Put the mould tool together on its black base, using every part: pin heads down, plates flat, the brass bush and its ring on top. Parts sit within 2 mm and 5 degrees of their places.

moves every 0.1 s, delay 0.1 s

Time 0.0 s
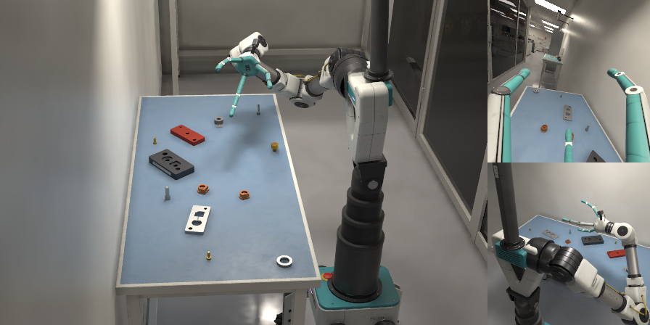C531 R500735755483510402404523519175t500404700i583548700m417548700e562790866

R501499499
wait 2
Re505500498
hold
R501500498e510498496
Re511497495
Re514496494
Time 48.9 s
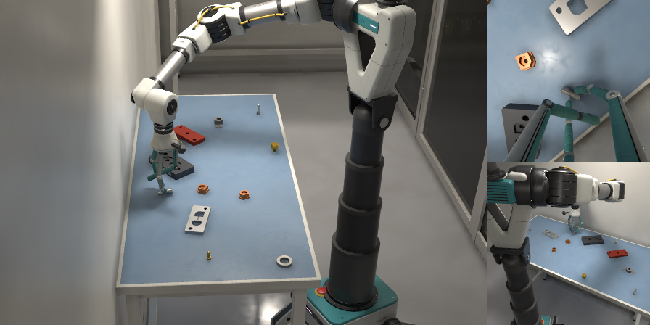C531 R443805723500600500404500472050t500553654i517510700m483510700e481696795

R501509500
hold
hold
hold
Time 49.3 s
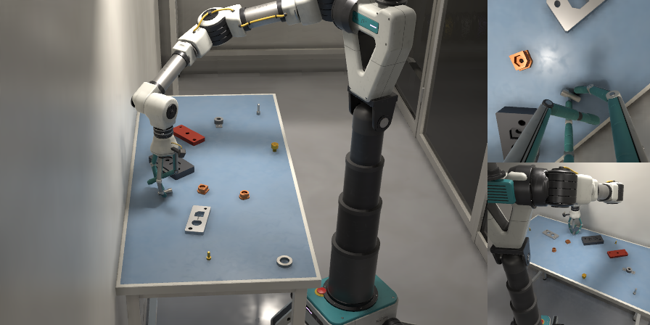C531 R443808723500600500404500472049t500553654i517510700m483510700e482698794

Ri495498500m504497500
hold
Ri495497500m504497500
Rm504497500
Rm504497500
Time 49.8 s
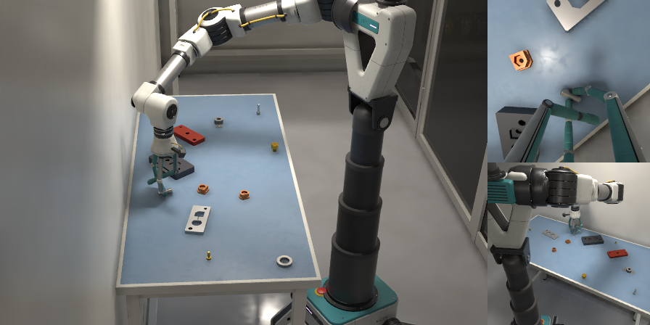C531 R443808723500600500404500472042t500553654i512507700m487507700e482698794

Rm504498500
Ri499500499m504499499
hold
Ri498500499m502501499
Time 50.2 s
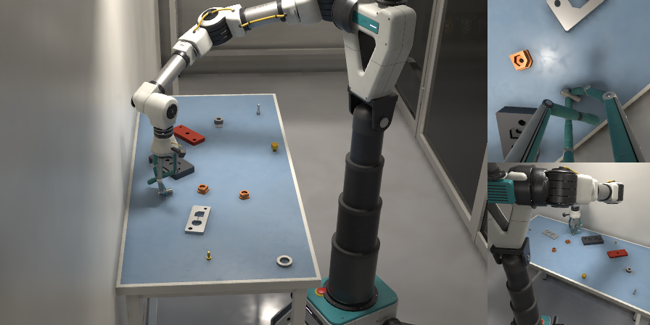C531 R443808723500600500404500472040t500553654i512507700m490506700e482698794

Ri497500499m500502499
Ri496500499m498503499
Ri495500499m497503499
Ri495499499m498502500
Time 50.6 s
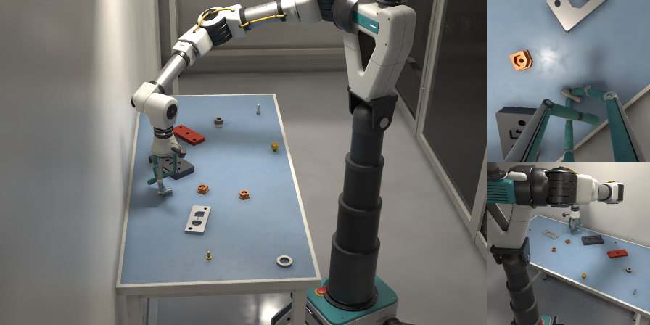C531 R443808723500600500404500472041t500553654i511507699m488508699e482698794

Ri497498500m501500501
Ri498496501m503498501
Ri498495501
Ri498495500
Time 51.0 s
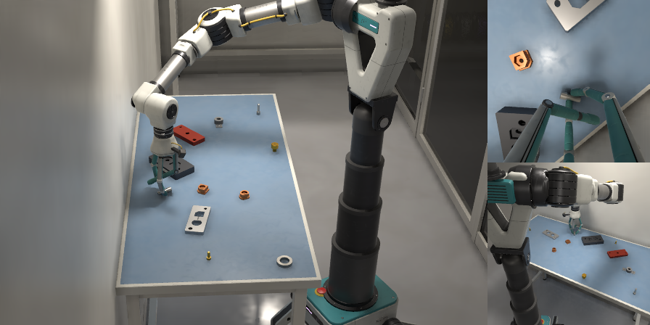C531 R443808723500600500404500472040t500553654i509505700m486508700e482698794

Ri497497499
Ri496499499
Ri495501498
Ri495504498
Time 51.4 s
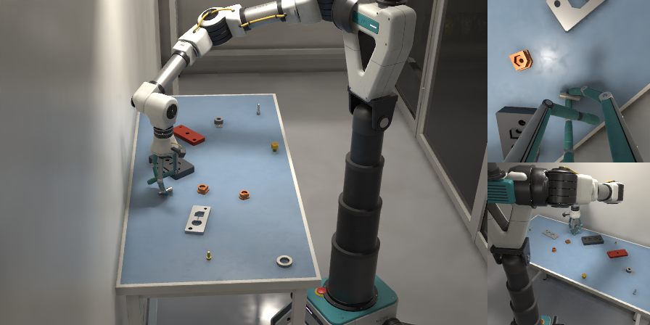C531 R443807723500600500404500472039t500553654i508502700m487507700e482698794

Ri496505499
Ri497505499
hold
hold
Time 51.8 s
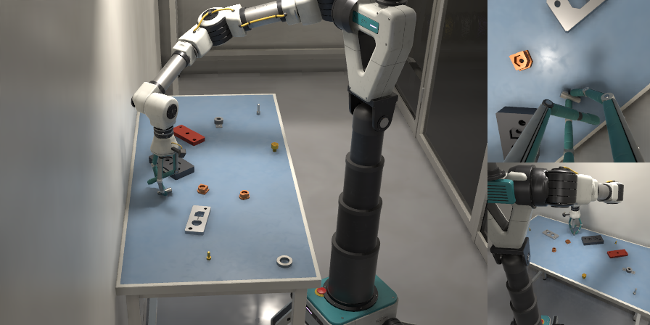C531 R443807723500600500404500472040t500553654i508507700m487508700e482698794

R502492499500503500500
R502486499500508500500
R502484498500514500500i499495500
R503487497500519500500i499492500
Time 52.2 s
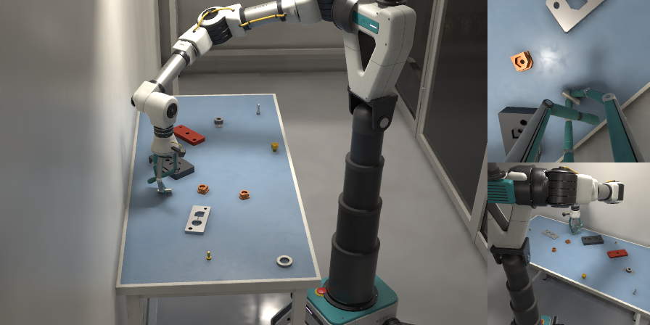C531 R443805723500600500403500477041t500553654i508508700m486508701e481696795

R504491497500522500500i499492500
R504494497500523500500i497495499
R504495497500523500500i498500499
R504496497500524500500i500504500
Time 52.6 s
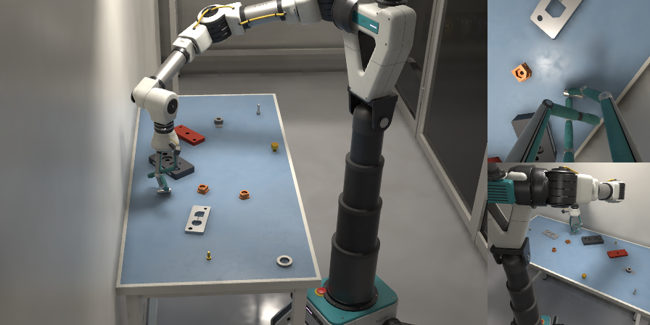C531 R444803722500600500400500505036t500553654i506500699m489507700e481696795

R504497497500520501500
R503498498500513501500i501503500
hold
hold
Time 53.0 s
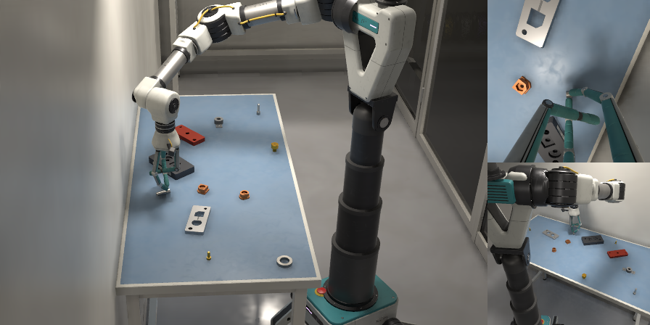C531 R445802721500600500403500523037t500553654i507504699m489507700e481696796

hold
R501490499500496500500
R502483499500492499500
R501480499500485499500
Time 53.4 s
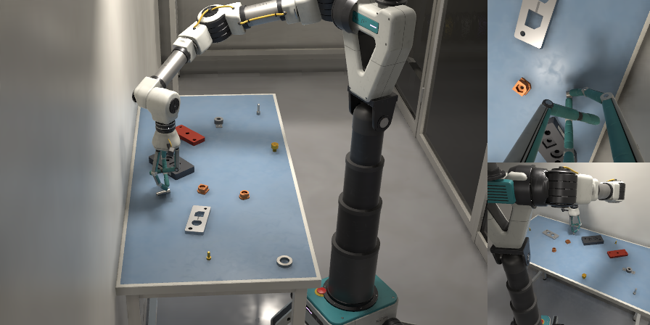C531 R444801721500600500402500522037t500553654i507504699m489507700e481695796

R502484499501480498500
R502489498501477498500
R502493497501476497500
R502497498500475497500
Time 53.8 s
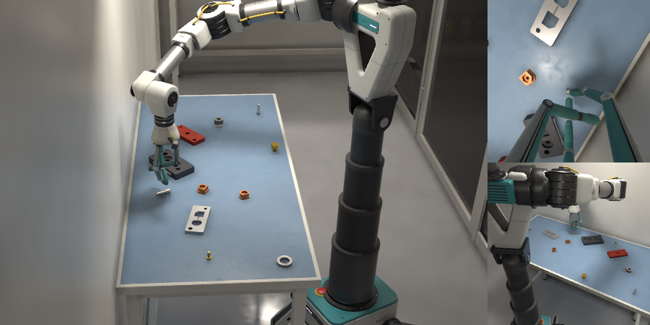C531 R445796721502600501400502499037t500553654i507504699m489507700e481693795

R502500498500476497500
R501507499500480498500
R501512499500486499500
R501511499500492500500
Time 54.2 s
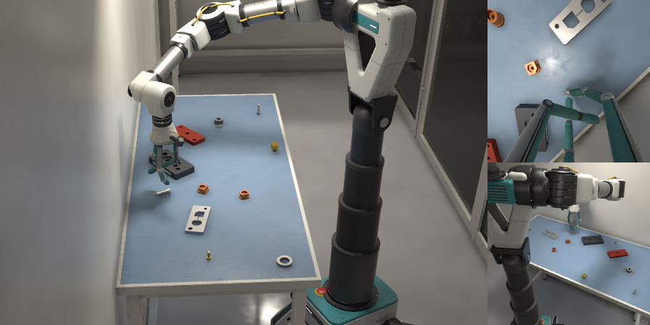C531 R445797720505600501404505473037t500553654i507504699m489507700e480694793

hold
hold
hold
R502499500
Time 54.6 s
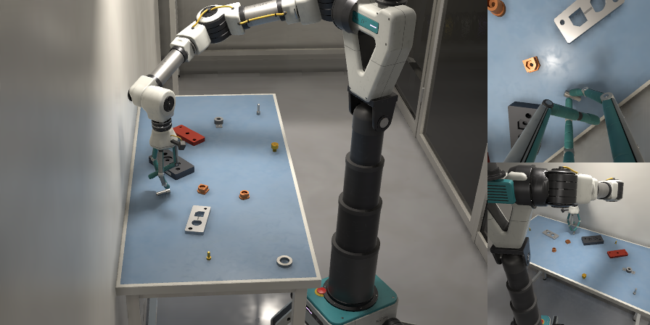C531 R445800720505600502405505469037t500553654i507504699m489507700e481695793

hold
Ri510506500m494503499
hold
Rm495502500
hold
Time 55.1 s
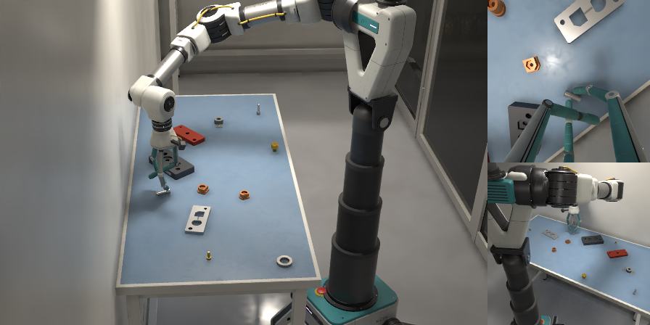C531 R445800720505600502405505469049t500553654i517510699m483510699e481695793

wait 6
R499502501500498500500
R496505503500496500500
R493509504500494500500
R491510505500494500500
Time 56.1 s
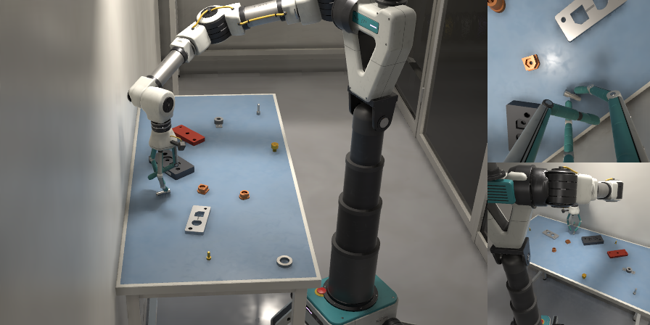C531 R443801721505600502406505466050t500553654i517510699m482510700e481696792

R494512504500495500500
R497513502
R500512500
R501509500
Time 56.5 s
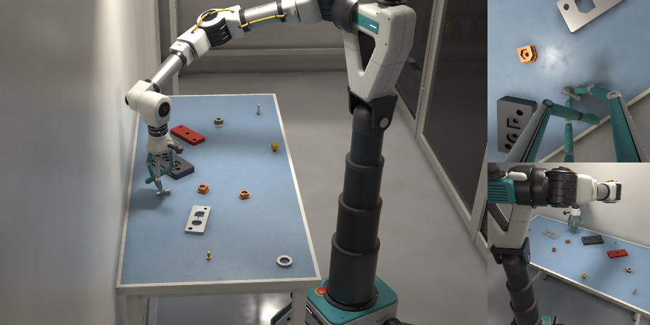C531 R441806722505600502408505461050t500553654i517510699m482510700e481698791

R501505500
hold
hold
Rm500501500
hold
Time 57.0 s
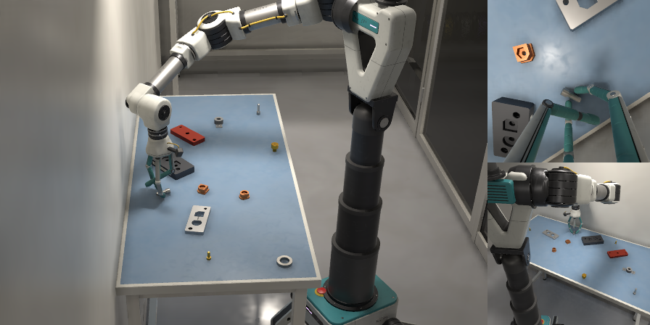C531 R441808722505600502408505461049t500553654i517510699m483509699e481699790

Rm500502500
Ri491495501m509497501
Ri493496502
Ri493496502m507496502
Ri493496500m507495500
Ri494496498m506495498
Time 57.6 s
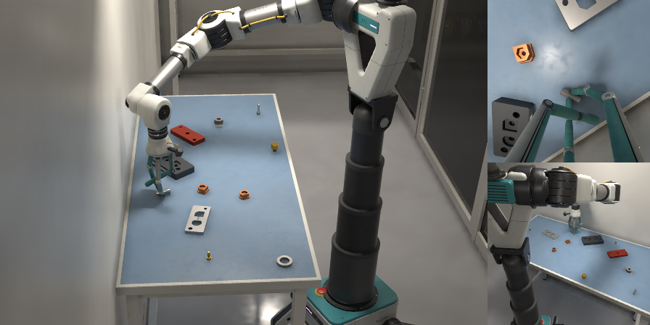C531 R441807722505600502408505461040t500553654i511506702m489507701e481699790

Ri495498496m505496496
Ri499502497m500500497
Ri501506498m498504498
Ri500507498m498506498
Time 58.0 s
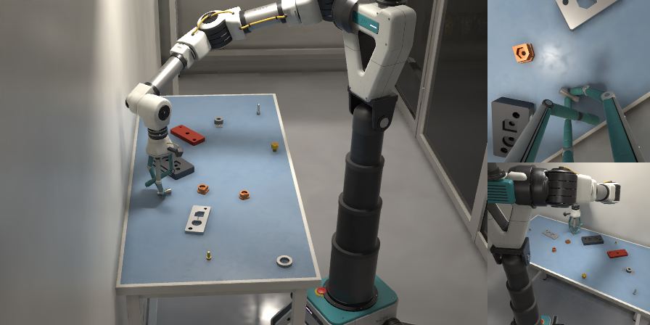C531 R441808722505600502408505461039t500553654i511505699m489504699e481699790

Ri500506499m499507499
Ri500501500m500502500
Ri500497501m501498501
Ri500495502m501496502
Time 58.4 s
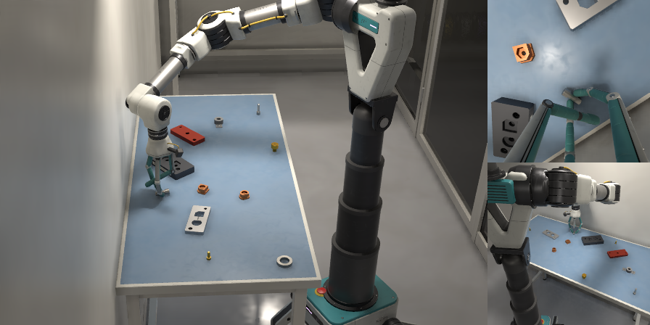C531 R441808722505600502408505461045t500553654i512511698m487511698e481699790

Rm501497501
Ri493494501m507494501
Ri493494501m506494502
Ri493494501m506495502
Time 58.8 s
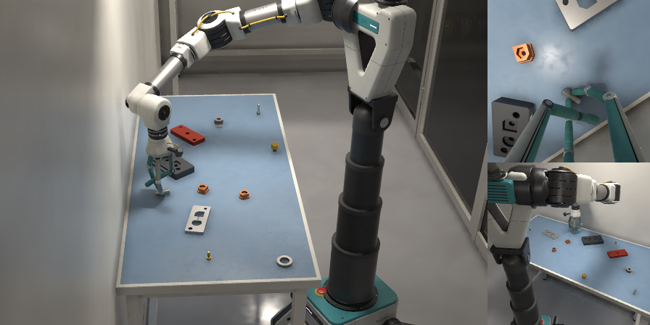C531 R441807722505600502408505461039t500553654i510505701m489505701e481699790

Ri489494498m510495499
Ri485494495m515494495
Ri484498494m517495494
Ri485504495m517497494
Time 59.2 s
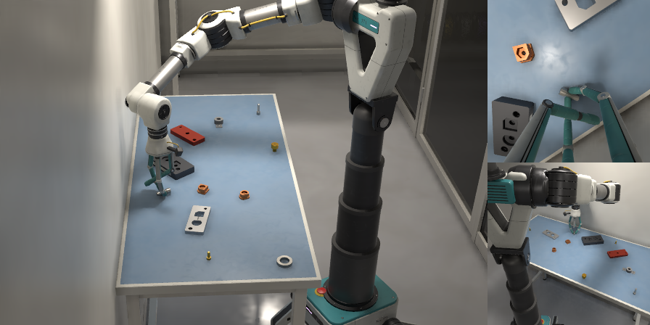C531 R441807722504600502408505462036t500553654i510500702m490503702e481699790

Ri486507495m517499494
Ri486508495
Ri485507495
Ri481503494
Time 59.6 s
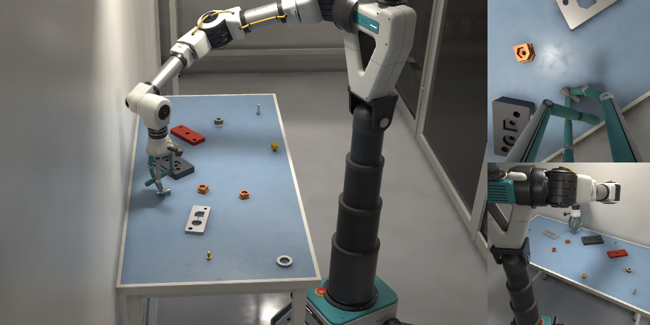C531 R441807722505600502408505462038t500553654i510507701m491504701e481699790

Ri479498493
Ri482493493
hold
hold
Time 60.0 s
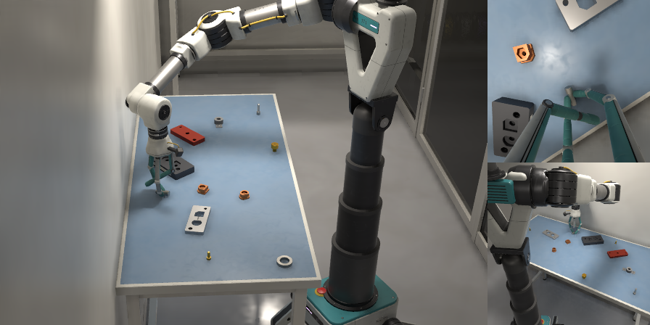C531 R441807722505600502408505461038t500553654i508512701m491501701e481699790

R502496500
R503492500500501500500
R503488499500506500500
R504486499500512500500
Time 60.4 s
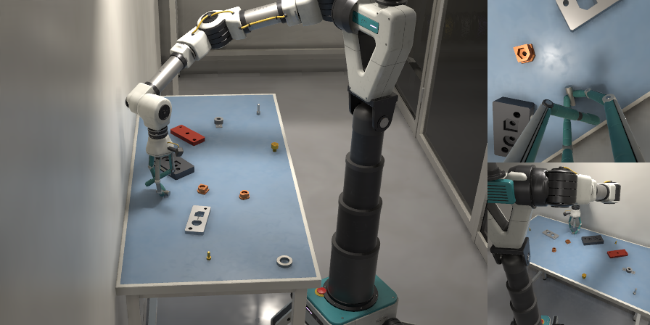C531 R441806722505600502408505462038t500553654i508511701m491500701e481698791

R506488498500518500500
R506490498500522500500
R506493497500524501500
R506494497500524501500
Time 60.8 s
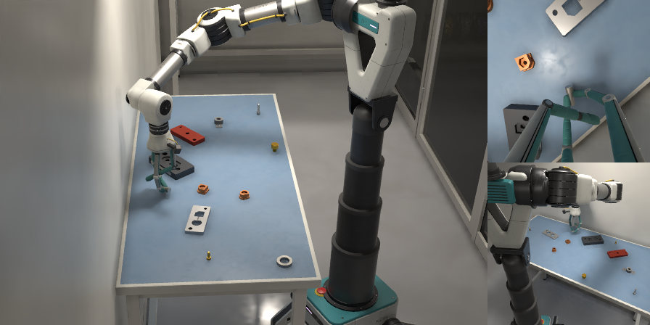C531 R443803722505600501402505482038t500553654i508511701m491500701e481697793

R507495497500524501500
R507496497500524500500
R507497497500524500500
R507498498500524500500
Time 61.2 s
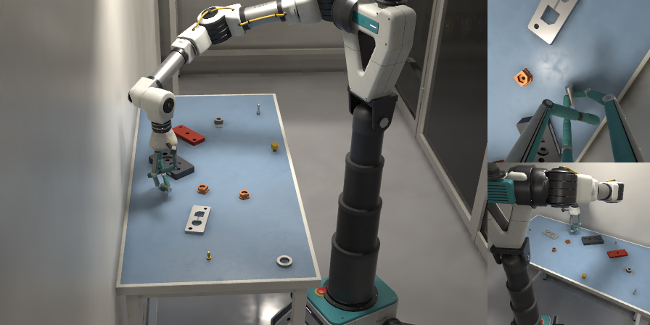C531 R444802720504600499401504510038t500553654i508511701m491500701e481697794

R507498498500524500500
R507498498500524500500
R507499497500524500500
R507500497500524500500
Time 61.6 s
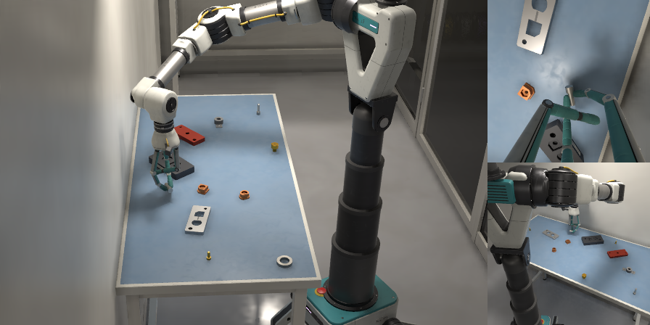C531 R446802720504600498407504537038t500553654i508511701m492500701e482697795

R507500497500524500500
R507501497500524500500
R507503497499524500500
R506506497499523499500
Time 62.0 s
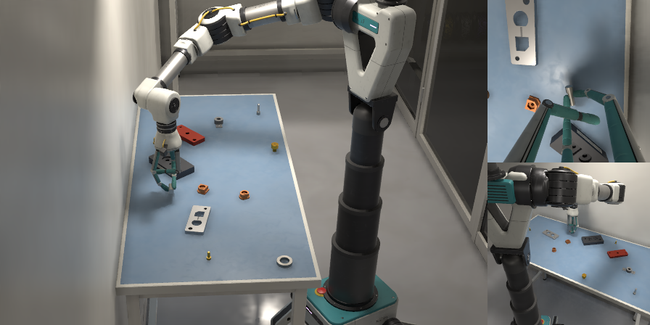C531 R448802719504600497421505561038t500553654i508511701m492500701e482698796

R505509498500517499500e501504498
R504511499500510500500
R503509499
hold
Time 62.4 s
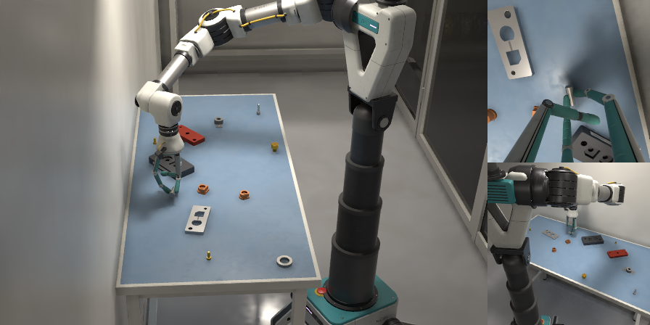C531 R449806718504600496434505575038t500553654i508511701m492500701e482699796

hold
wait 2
R501499500
R501500500
R501501500
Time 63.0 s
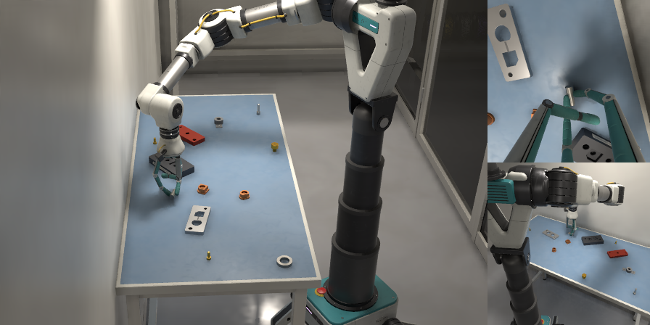C531 R449807718503600496434505575038t500553654i508511701m492500701e482699795

R502501499
R502501499
hold
R502501500
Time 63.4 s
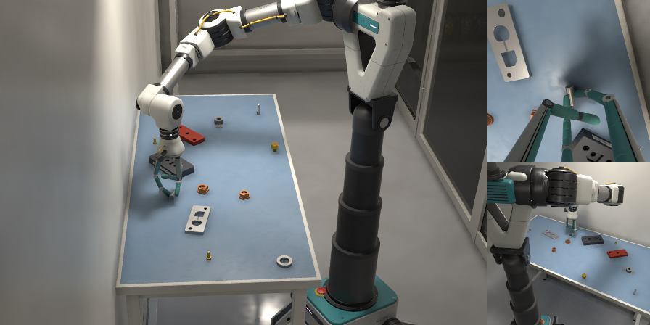C531 R449807718503600496434505575038t500553654i508512700m492500700e482700795

hold
R501498500
hold
hold
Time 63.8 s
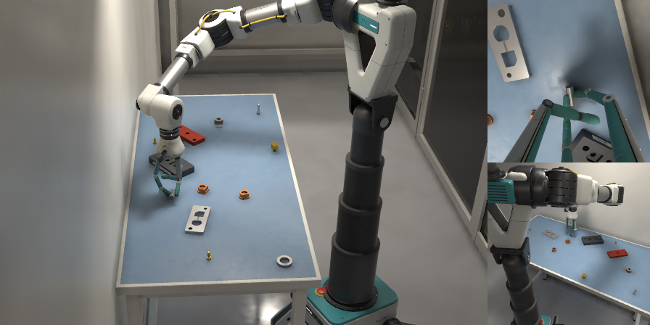C531 R449807718503600496434505575037t500553654i507512700m492499700e482700795

hold
hold
hold
R502499500i507504500m491505500
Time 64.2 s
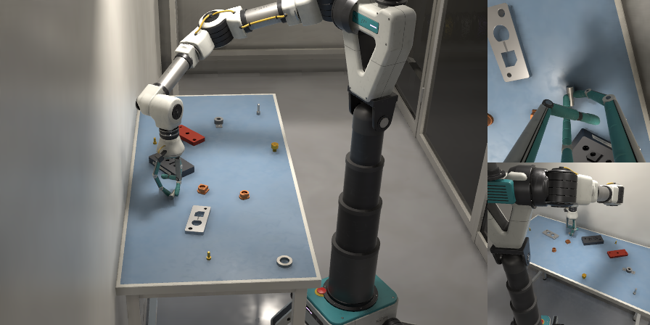C531 R449807718503600496434505575037t500553654i507513700m493498700e482700795

Ri510504500m493505499
Ri510503499m493504498
Ri506501500m492505500
Ri501498500m495504501
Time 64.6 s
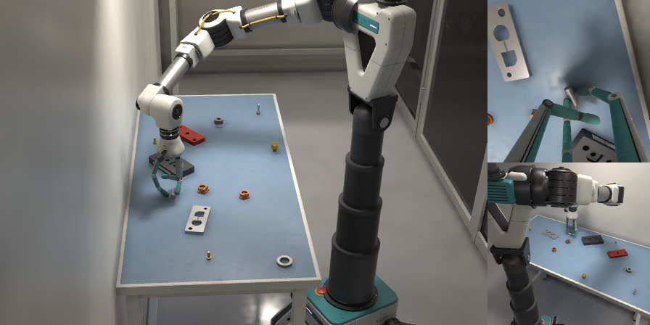C531 R449807718503600496434505575049t500553654i517516700m484504698e483700795

Ri499496500m498504501
Ri499496500m501503501
Ri499497500
Ri500498500m501501500
hold
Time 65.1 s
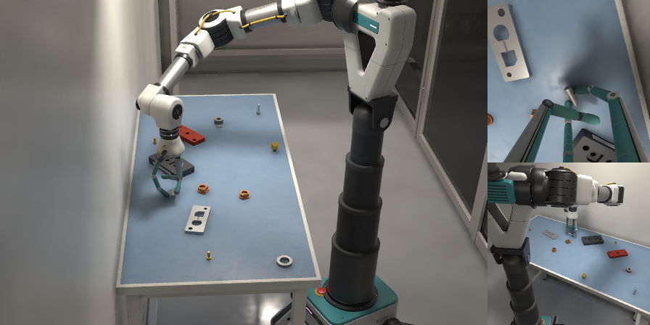C531 R449807718503600496434505575049t500553654i517511700m483509700e483700795

Rm501501500
Rm500501500
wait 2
R501488500
R501477500499501500500
R500468502494506499500
R499467505490512498500
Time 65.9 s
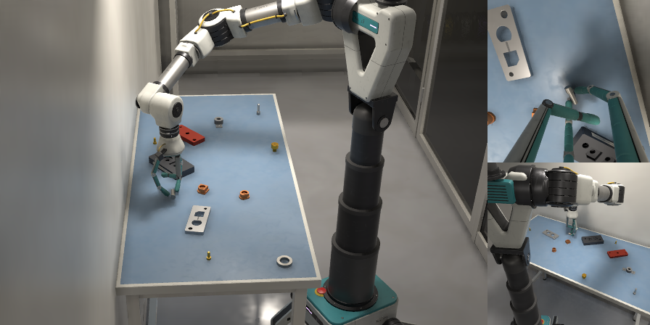C531 R449803718503600495435506576049t500553654i517511700m483510700e482697798

R497472508486516497500
R497478508484517496500
R497484508484518495500
R497487507484518495500
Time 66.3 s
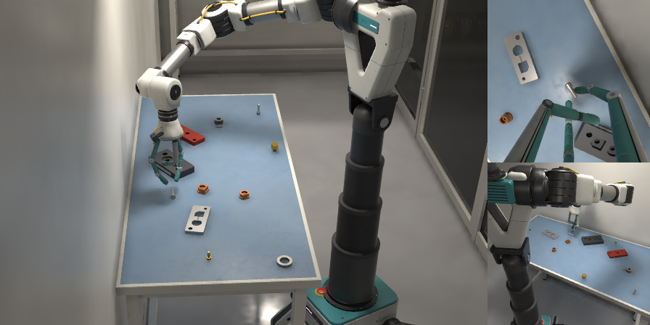C531 R448795720505598479449520584049t500553654i517511700m483510700e486696811

R496490507484518494500
R496492507484517493500
R497495508483516492500
R497499507483516492500
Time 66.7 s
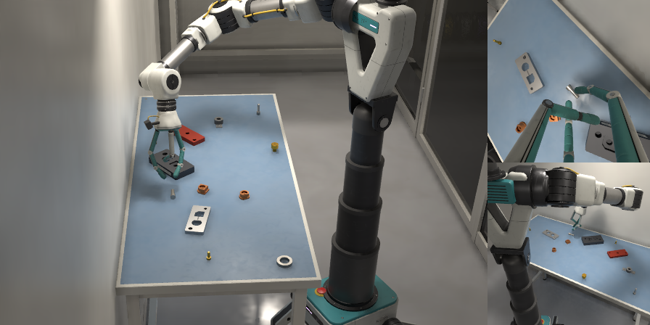C531 R447791721506592461469539587049t500553654i517511700m483510700e491698821

R497507507484516491500
R497514507485515491500
R498521505490510494500
R499523502
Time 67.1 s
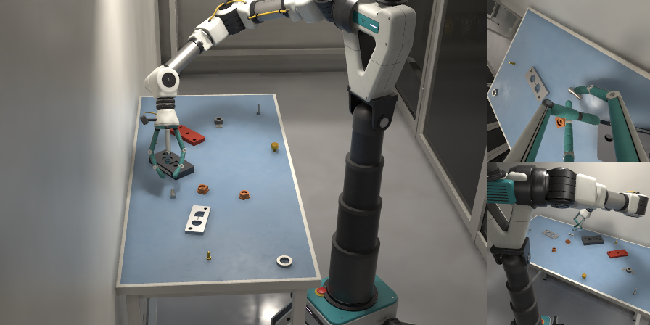C531 R445793722506583444489556582049t500553654i517511700m483510700e496703826

R501517500
hold
hold
R502499499500500500500
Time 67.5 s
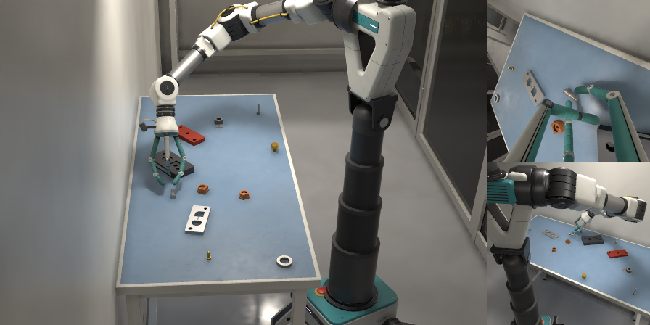C531 R445799722506581442492559581049t500553654i517511700m483510700e497706825

hold
hold
R504501497
R506504495
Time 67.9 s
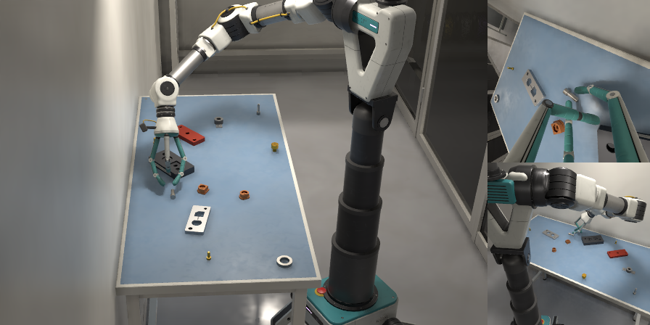C531 R445799722506581442492559581049t500553654i517511700m483510700e497706825

R510508493
R511510492500499500500
R509512494
R506513496
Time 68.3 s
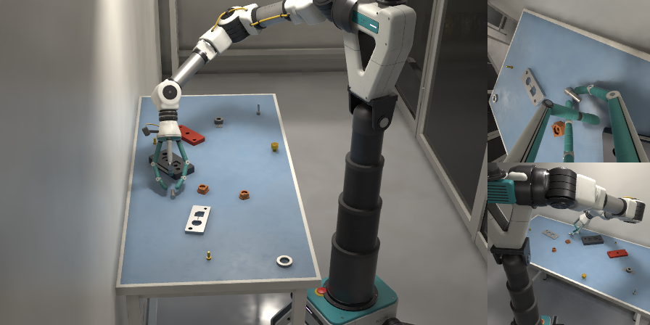C531 R448803720507581442492559580049t500553654i517511700m483510700e497708824

R503511498
R502508499
R501505500
hold
